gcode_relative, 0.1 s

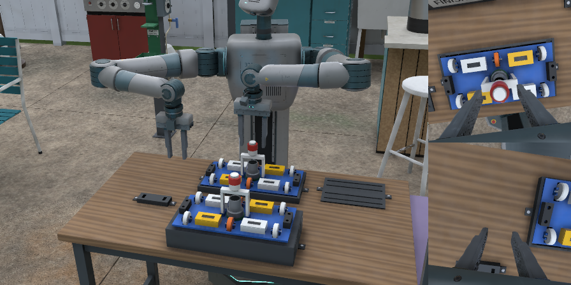R 440 -319 117, 0 0 -100, 20 98 0, 48. L 445 -35 175, 0 0 -100, -18 -98 1, 70. Base. Camera 2129 25 994, -89 -11 -44, -10 99 -4

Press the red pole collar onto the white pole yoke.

T2 G91 G1 X-0.3 Y0.4 Z13.0
